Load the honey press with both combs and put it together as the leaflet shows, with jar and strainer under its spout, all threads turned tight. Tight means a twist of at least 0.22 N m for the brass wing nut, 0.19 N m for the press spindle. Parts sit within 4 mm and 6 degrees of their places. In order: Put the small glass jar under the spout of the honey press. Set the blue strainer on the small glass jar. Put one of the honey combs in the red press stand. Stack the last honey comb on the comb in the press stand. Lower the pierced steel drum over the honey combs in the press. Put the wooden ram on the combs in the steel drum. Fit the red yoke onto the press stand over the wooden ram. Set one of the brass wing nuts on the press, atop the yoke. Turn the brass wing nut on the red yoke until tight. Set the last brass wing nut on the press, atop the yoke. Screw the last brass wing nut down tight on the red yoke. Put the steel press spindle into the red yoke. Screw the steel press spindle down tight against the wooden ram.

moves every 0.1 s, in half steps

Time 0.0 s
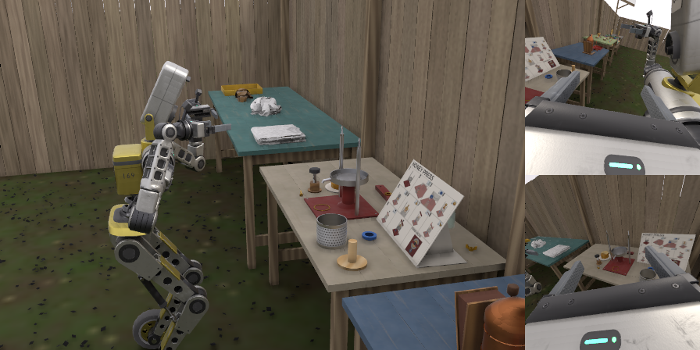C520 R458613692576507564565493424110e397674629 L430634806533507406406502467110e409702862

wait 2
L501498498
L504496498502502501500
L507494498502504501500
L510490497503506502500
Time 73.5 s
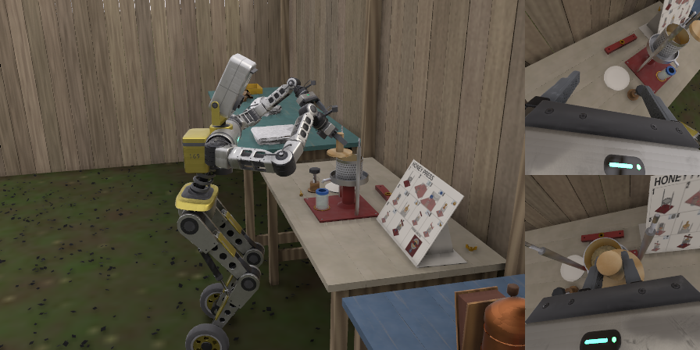C520 R583660787571567521528500404031e514659720 L568655897558566452436500423110e480663932

R556506568501446498500
R552512558501448498500
R538522539501462498500
R523528523501478498500
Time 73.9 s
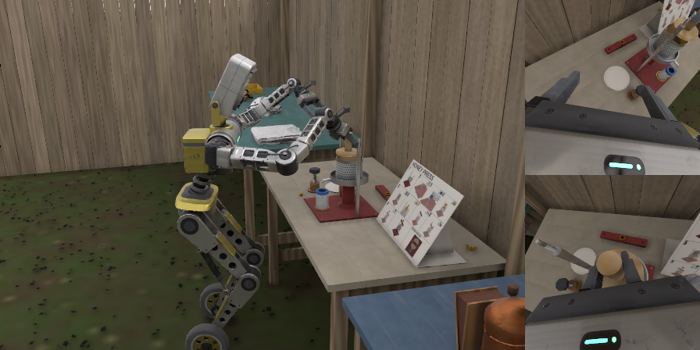C520 R593663799561567543558500418031e517661727 L568655897558566452436500423110e480663932

R510518510500490500500
R503508502
hold
hold
R500512497
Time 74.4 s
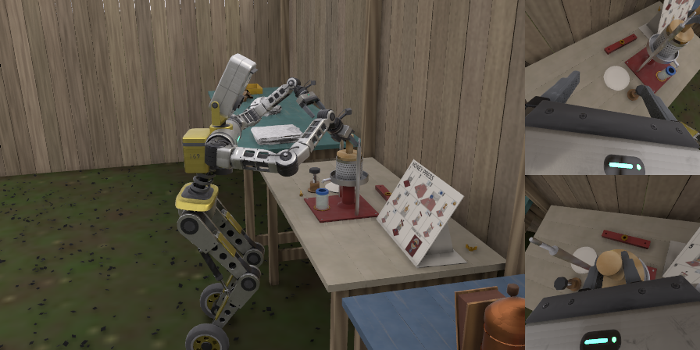C520 R594665799560567544560500420031e517662728 L568655897558566452436500423110e480663932

R501528496
R502540497
R501542498
R500534500
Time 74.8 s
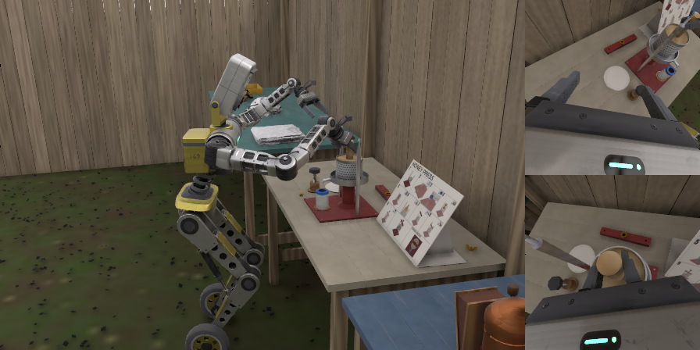C520 R594673799560567544560500420031e516667727 L568655897558566452436500423110e480663932

R498524499
R500512500
R500504500
hold
hold
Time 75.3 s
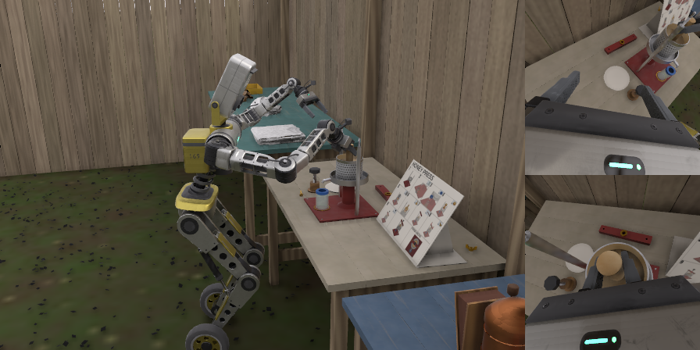C520 R594676799560567545560500420031e516668726 L568655897558566452436500423110e480663932

R500504500500500500521
hold
hold
hold
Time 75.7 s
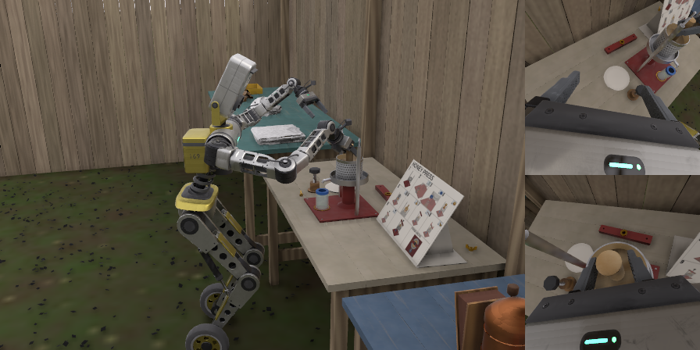C520 R594676799560567545560500420052e516669726 L568655897558566452436500423110e480663932

R494488495
R483468487
R472448478
R464436472
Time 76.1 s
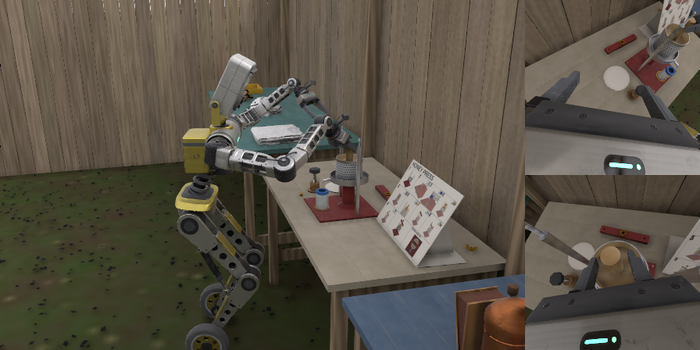C520 R589668795560566545560500420052e515666723 L568655897558566452436500423110e480663932

R457436464500496500500
R451442452500490500500
R448450442500486500500
R446452438500486500500
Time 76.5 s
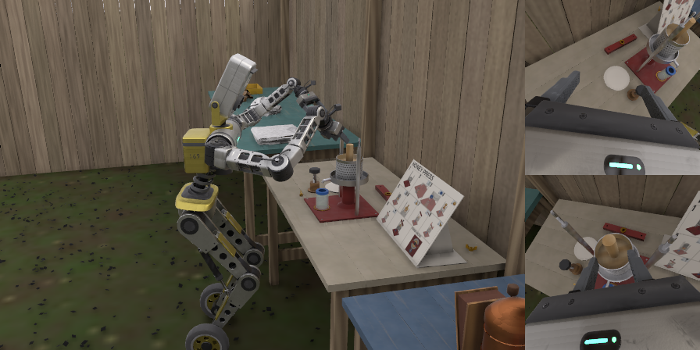C520 R578656784557566549565500424052e511662713 L568655897558566452436500423110e480663932

R446452436500484500500
R446454433500482500500
R449456432499484502500
R449456432500484503500
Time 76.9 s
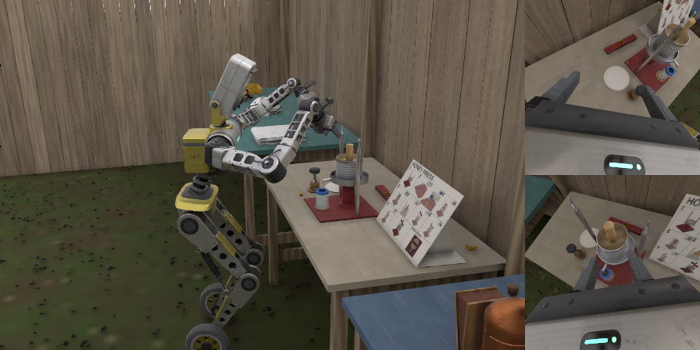C520 R566645769550566555574500433052e503659703 L568655897558566452436500423110e480663932

R450456431502484501500
R451456432500484500500
R457462441500486500500
R469472456500490500500
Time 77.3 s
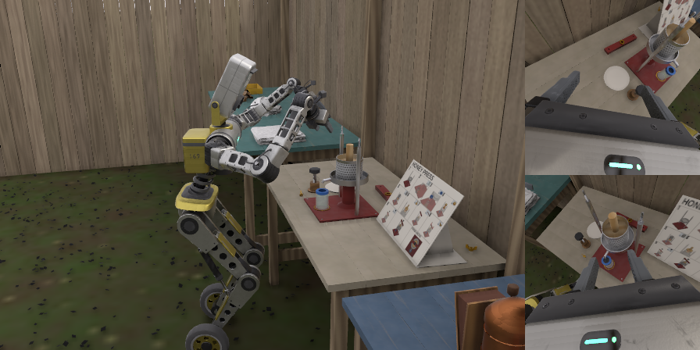C520 R556636755544566561581500442052e496657696 L568655897558566452436500423110e480663932

R481484473499494502500
hold
R500500500500500500500
hold
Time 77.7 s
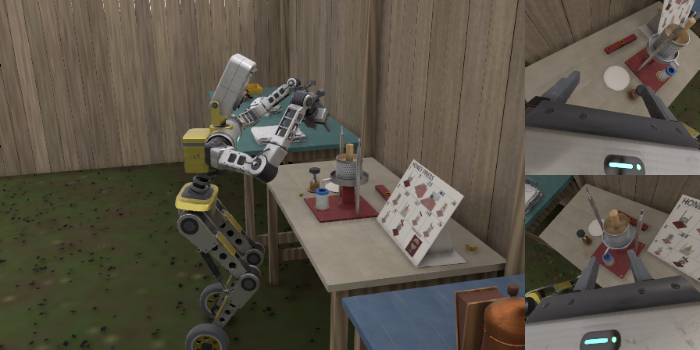C520 R555635753543566562582500443052e495656694 L568655897558566452436500423110e480663932

R501500498
B501500496
R500500500 B505500486
B512500473
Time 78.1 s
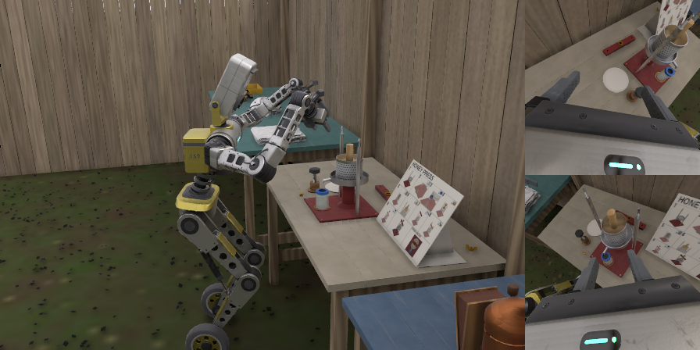C520 R554635750545566560581500441052e493656693 L572655893557566451434500425110e483663932

R501502498 L502500497 B518499459
R502502497 B522499447
L502500497 B525499438
L501500498 B528498432
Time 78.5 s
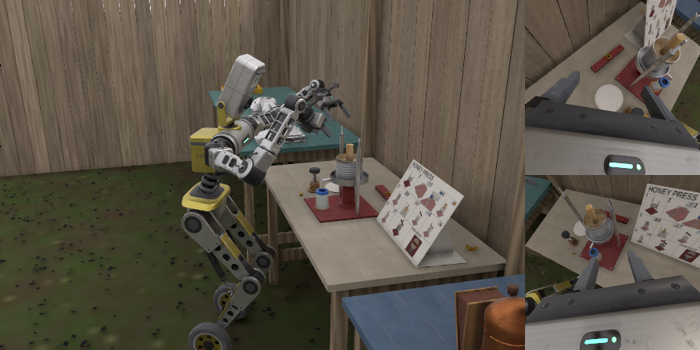C520 R553635729554566552569500428052e484656685 L595655867547566442422500437110e512663922

R500500500 B529498429
B529498429
B527498433
B524498440
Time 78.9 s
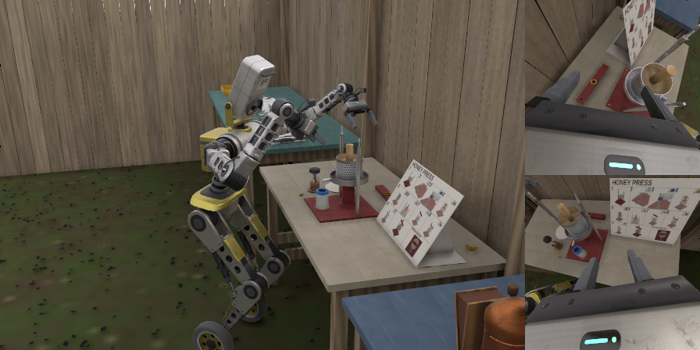C520 R546635704564566539552500415052e469656675 L616655830534566433411500455110e547663901

B520499449
B516500461
B511500474
R502500501 L499500504 B505500488
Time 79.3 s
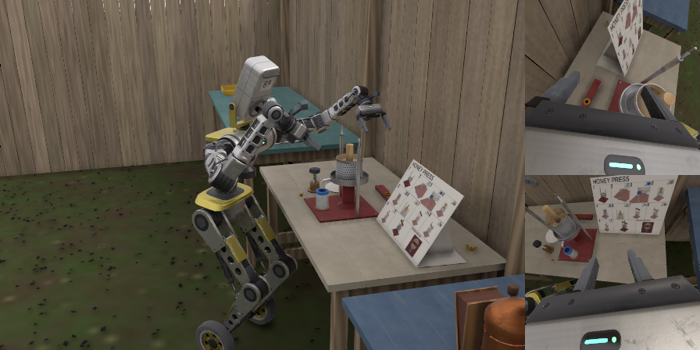C520 R540635692568566532543500410052e459656672 L624655810526566430406500465110e565663885

R500500503
hold
R502500501
hold
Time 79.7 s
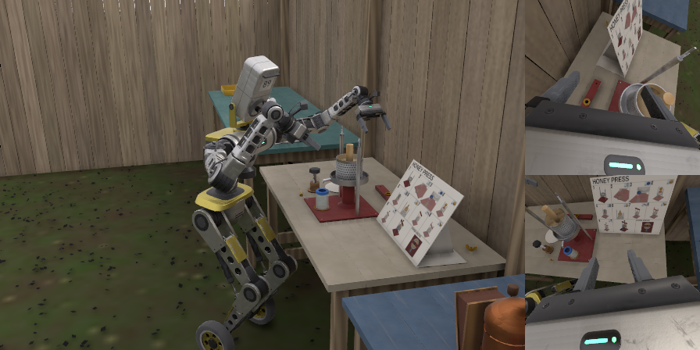C520 R541635692568566532543500410052e459656672 L624655810527566430406500465110e565663885

hold
hold
L505528504500502500491
L512560507502504501476
L517584511502506501500
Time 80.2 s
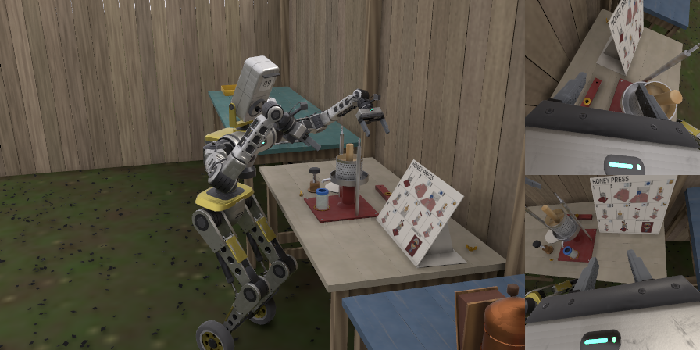C520 R541635692568566532543500410052e459656672 L625661811525567430406500466086e563663888

L520598510503506500488
L521604512503506500500
L523606513502506501494
L526604512502506501500
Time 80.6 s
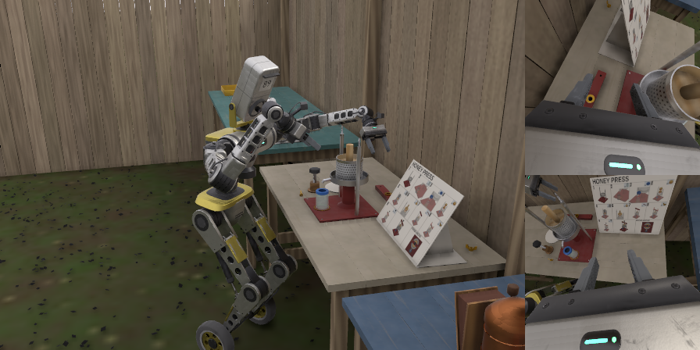C520 R541635692568566532543500410052e459656672 L629684814521568430404500471068e559663891

L527602511504508501500
L528602509504510501500
L528604509504510501500
L529602508504512501500
